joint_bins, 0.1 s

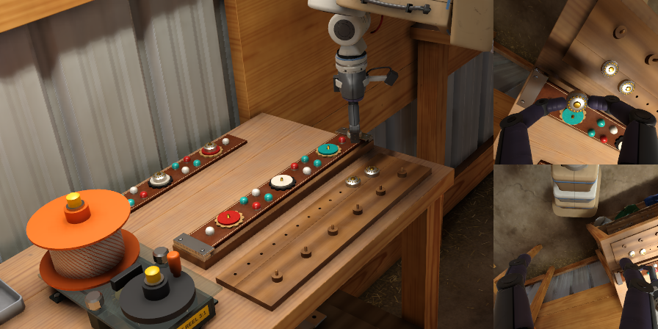R joints 136 -11 -98 91 -70 44 107, 285 16 303, 0 0 -100, 0 100 0, 126, tips 0 -74 146, 0 74 147. L joints 95 27 -113 73 -71 10 108, 460 289 66, -1 0 -100, -88 48 1, 26, tips 0 23 130, 0 -20 130. Torso joints 577. Base. Camera -618 887 717, 83 -28 -49, -37 -92 -11

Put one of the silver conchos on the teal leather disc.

127 128 128 128 128 127 128 255 128 128 128 128 128 128 125 127 131 116 125 129 158 23 128 128 128 128 128 128 129 128 128 128
